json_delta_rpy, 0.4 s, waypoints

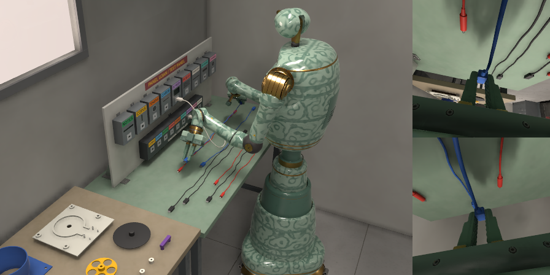R 400 -317 106, -1 -64 -77, 100 -2 0, 15. L 412 352 104, 3 64 -77, -100 3 -1, 15. Base. Camera -440 1943 1290, 37 -78 -51, -90 -43 0

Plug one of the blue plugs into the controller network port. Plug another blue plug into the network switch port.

{"right": {"position": {"x": -55.0, "y": 1.6, "z": 6.4}, "rotation": {"roll": -0.2, "pitch": 0.4, "yaw": -0.3}, "grip": 0.00}, "left": {"position": {"x": -54.6, "y": 0.0, "z": 6.3}, "rotation": {"roll": 0.3, "pitch": 0.4, "yaw": 0.3}, "grip": 0.00}, "base": {"forward": 0.2, "left": 0.0, "turn_left": 0.0}}
